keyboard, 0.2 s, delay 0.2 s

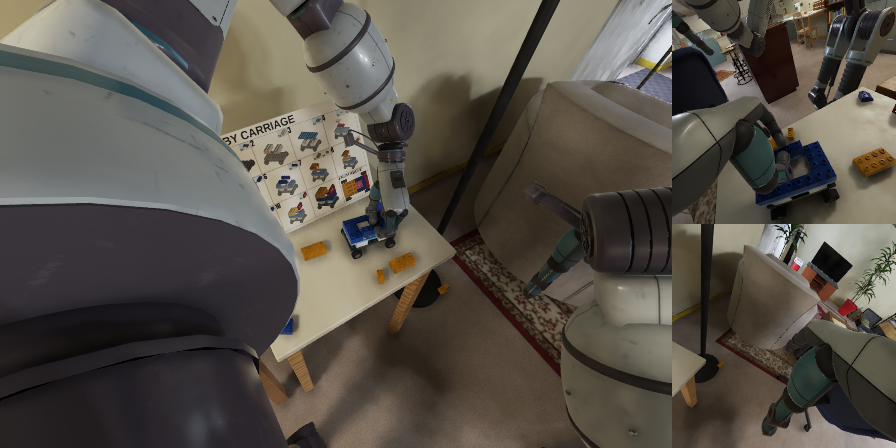R 382 458 246, 0 100 0, 85 0 52, 119, tips 21 -14 152, 30 130 154, 6 130 155. L 102 617 447, -22 97 -13, -39 4 92, 2, tips 24 -42 134, 28 -72 136, 9 -56 78. Base. Head 58 53. Camera 1457, 0 80 60, 100 0 0

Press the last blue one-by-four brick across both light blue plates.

L> d1 w1 x2
